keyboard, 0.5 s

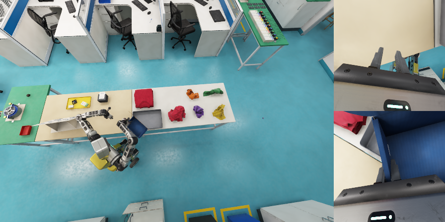R -427 1516 399, 33 86 37, 74 0 -67, 9. L -676 1479 436, 0 100 0, 87 0 -50, 32. Base. Camera 1682, 3 94 34, 100 -4 0

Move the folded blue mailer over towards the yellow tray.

R> x2 B 0 0 -17.9
